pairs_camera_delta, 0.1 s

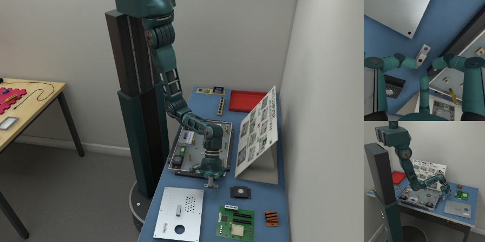R 133 269 1296, 5 75 66, 14 -66 74, 32, tips 0 -25 136, 21 12 136, -21 12 136. Base. Camera 1043, -5 -79 -62

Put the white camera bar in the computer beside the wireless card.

position x=+1 y=+8 z=+4 rotation rx=-0.1 ry=-0.1 rz=+0.0 grip=+1 thumb thumb_x=+0 thumb_y=+0 thumb_z=+0 index index_x=+0 index_y=+0 index_z=+0 middle middle_x=+0 middle_y=+0 middle_z=+0
